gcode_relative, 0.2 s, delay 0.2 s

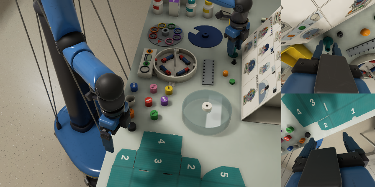R 412 -442 144, 0 0 -100, 0 -100 0, 94. L 592 206 36, -1 0 -100, -41 -91 0, 34. Base. Camera 830 -1006 1113, -33 58 -75, 89 45 -5

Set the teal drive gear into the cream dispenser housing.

T2 G91 G1 X-0.2 Y0.4 Z-0.3
